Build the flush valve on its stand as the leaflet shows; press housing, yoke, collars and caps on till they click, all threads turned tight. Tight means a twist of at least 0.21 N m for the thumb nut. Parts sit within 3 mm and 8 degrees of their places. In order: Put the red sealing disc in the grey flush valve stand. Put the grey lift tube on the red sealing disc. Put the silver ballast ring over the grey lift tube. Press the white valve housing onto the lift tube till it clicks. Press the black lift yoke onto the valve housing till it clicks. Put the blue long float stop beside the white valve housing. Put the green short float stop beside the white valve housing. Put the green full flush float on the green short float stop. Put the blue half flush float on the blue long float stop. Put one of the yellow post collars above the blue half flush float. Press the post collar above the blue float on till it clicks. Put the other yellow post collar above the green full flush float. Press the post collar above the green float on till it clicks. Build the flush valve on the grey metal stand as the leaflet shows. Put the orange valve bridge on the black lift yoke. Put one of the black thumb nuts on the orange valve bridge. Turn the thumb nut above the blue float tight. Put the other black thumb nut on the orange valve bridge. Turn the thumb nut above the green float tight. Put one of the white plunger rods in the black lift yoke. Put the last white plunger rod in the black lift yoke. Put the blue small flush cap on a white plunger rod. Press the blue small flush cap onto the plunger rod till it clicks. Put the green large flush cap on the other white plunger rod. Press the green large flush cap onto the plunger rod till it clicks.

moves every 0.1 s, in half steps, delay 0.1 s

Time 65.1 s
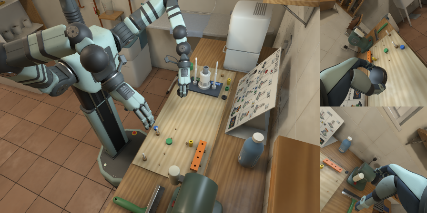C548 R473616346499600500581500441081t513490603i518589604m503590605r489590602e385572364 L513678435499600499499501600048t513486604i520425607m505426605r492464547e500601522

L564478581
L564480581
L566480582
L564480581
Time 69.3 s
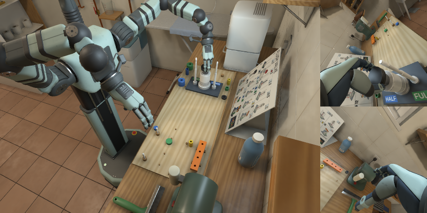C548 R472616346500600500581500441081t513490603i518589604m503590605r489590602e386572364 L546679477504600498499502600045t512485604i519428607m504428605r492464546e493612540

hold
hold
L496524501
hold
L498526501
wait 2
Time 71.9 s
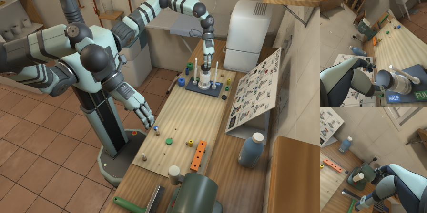C548 R473616346499600500581500441081t513490603i518589604m503590605r489590602e385572365 L546670477502600498498502600057t514491604i520421607m504422605r492464547e491608540

L490504583496482520500m501501500e489540530
L475534593496478520500i500497499m500503500r500500503e488578542
L459554588496478522500i500499500r500500502e483600545
L450556577498482520500i500501500
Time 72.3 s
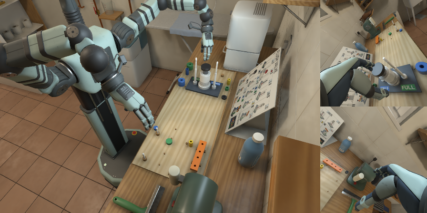C548 R473616346499600500581501441081t513490603i518589604m503590605r489590602e386572365 L544670493490599495485503599069t513499604i520414605m505421605r492466554e488616546

L459542546500490515500i500502500
L472524519500494508500i500503500
Re504500499 L481512509501496504500i500499499
L485510510501496504500i500499498
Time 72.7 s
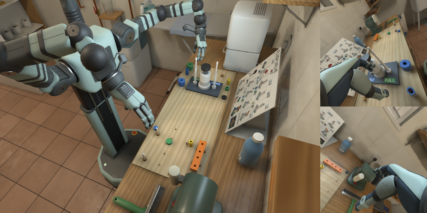C548 R473616346499600500581501441081t513490603i518589604m503590605r489590602e385571364 L537679503480598491476504597066t513499604i520419607m505422605r492466555e485632551

L485510510501498504500i501497498
L486506511501498502500i500502498
L486510511501496504500i500502499
L486510511499496504500i500504500
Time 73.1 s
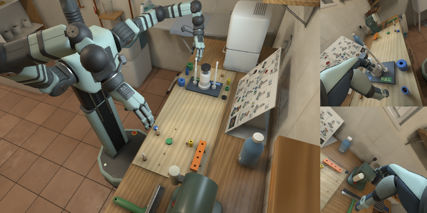C548 R473616346499600500581501441081t513490603i518589604m503590605r489590602e386572364 L534682506478597491473502596066t513499604i520418605m505422605r492466555e483634553

L487510509499496504500
L485510508
L485510508499496502500
L485514510499496504500
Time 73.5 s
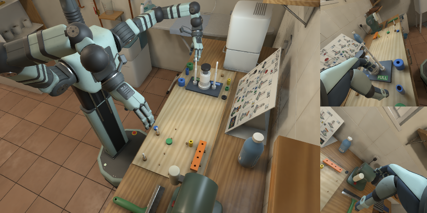C548 R473616346499600500581500441081t513490603i518589604m503590605r489590602e386572364 L531684508475596490470502595064t513499604i520422605m505422605r492466555e481635555

L471536514499492510500e477506514
L458560515498486514500e464508525
L464564510498486514500e470506518
L479552502498492508500e487500509
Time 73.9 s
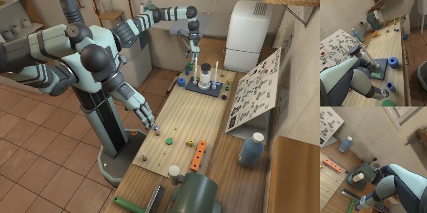C548 R473616346499600500581501441081t513490603i518589604m503590605r489590602e386572364 L526692510469594487464501593064t513499604i520422605m505422605r492466555e475638558

L490530497499496504500e496498501
Le500498500
hold
hold
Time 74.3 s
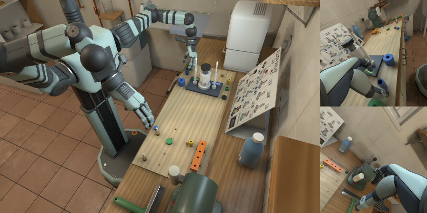C548 R473616346499600500581500441081t513490603i518589604m503590605r489590602e386572364 L523699511466593485460500592064t513499604i520422605m505422605r492466555e473638559

L498490501501486498500t500496500i500502500m500502500
L499486504501470498500t500493500i500506500m500505500
L497494503500464500500
L498506501500468500500t500495500i500506500m500505500
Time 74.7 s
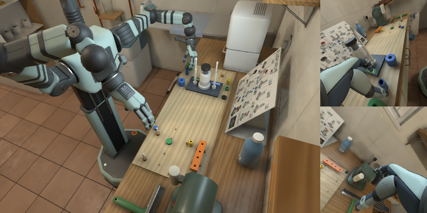C548 R473616346499600500581501441081t513490603i518589604m503590605r489590602e386572364 L524698511469593481448500585057t513495604i520426605m505425605r492466555e467641562

L498506499500480500500t500495500i500502500m500502500
L498502499t501482498i499509500m500508499r500500499
Lt500499500i500501500m500502500r500500501
hold
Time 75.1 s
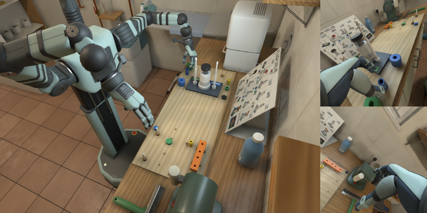C548 R473616346499600500581500441081t513490603i518589604m503590605r489590602e386572364 L524699511471593477438500578046t513488604i520430605m505429605r492466555e464643563

L498500501r500500501
L496514501
L496528499
L498532499
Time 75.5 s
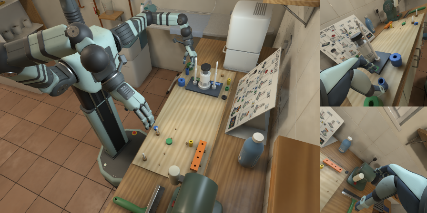C548 R473616346499600500581500441081t513490603i518589604m503590605r489590602e386572364 L524700511471593477438500578047t513490604i520430605m505430605r492466556e464643563

L498530499498498499500
L498524499
L498518499
L496510499
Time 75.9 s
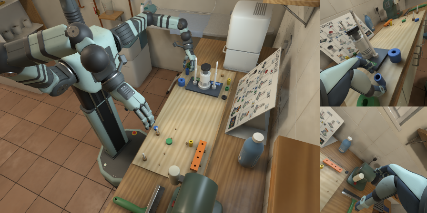C548 R473616346499600500581501441081t513490603i518589604m503590605r489590602e386572364 L524707511471593476437501578048t513490604i520430605m505430605r492466556e464644563

L496506499
hold
hold
hold
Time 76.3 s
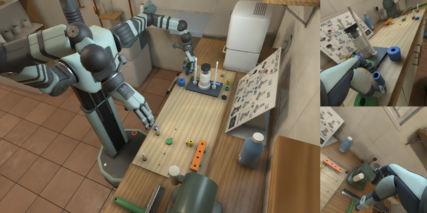C548 R473616346499600500581500441081t513490603i518589604m503590605r489590602e386572364 L524709511471593476437501578048t513490604i520430605m505430605r492466556e464644562

Lt500496500i500504500m500503500
Lt500494500i500505500m500505500
Li500505500
Lt500496500i500505500m500505500
Lt500496500i500505500m500505500
Li500505500m500505500
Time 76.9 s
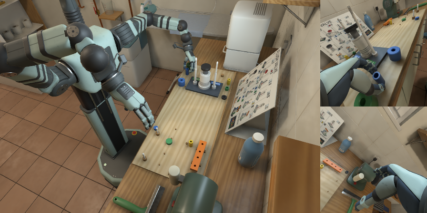C548 R473616346499600500581500441081t513490603i518589604m503590605r489590602e386572364 L524709511471593476437501578037t513485604i520436605m505435605r492466556e464644562

Lt500497500i500505500m500505500
Lt500497500i500505500m500505500
Lt500497500i500505500m500505500
Lt500496500i500505500m500505500
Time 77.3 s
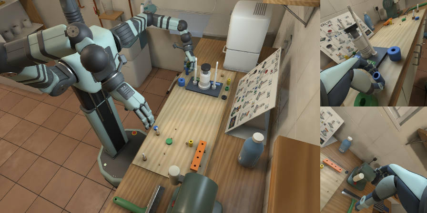C548 R473616346499600500581500441081t513490603i518589604m503590605r489590602e386572364 L524709511471593476437501578028t513482604i520442605m505441605r492466556e464644562

Li500505500m500505500
Lt500496500i500505500m500505500
Lt500496500i500505500m500505500
Lt500501500i500503500m500505500
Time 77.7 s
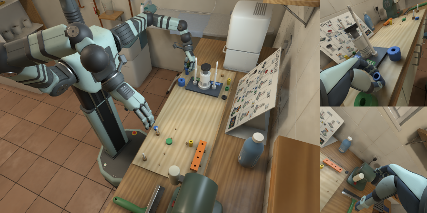C548 R473616346499600500581500441081t513490603i518589604m503590605r489590602e386572364 L524709511471593476437501578019t513478604i520447605m505447605r492466556e464644562

Lt500496499i500502499m500501499
Lt501487497i499505498m500504498r500500498
Lt502478493i498508497m500507496
Lt502478493i498509497m500509496r500500497
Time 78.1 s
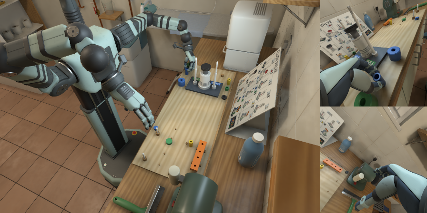C548 R473616346499600500581500441081t513490603i518589604m503590605r489590602e386572364 L524709511471593476437501578016t513478604i520449605m505449605r492466556e464644562

Li498511496m500510495
Lr500500498
Lr500500498
Lr500500498
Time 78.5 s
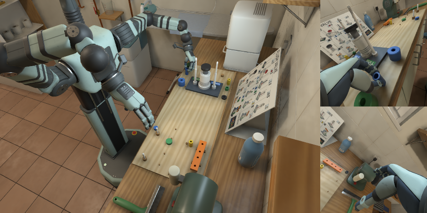C548 R473616346499600500581500441081t513490603i518589604m503590605r489590602e386572364 L524709511471593476437501578014t513476604i520449605m506449605r492466553e464644562

hold
Lr500500498
hold
hold
Lr500499498
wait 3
Lr500499499
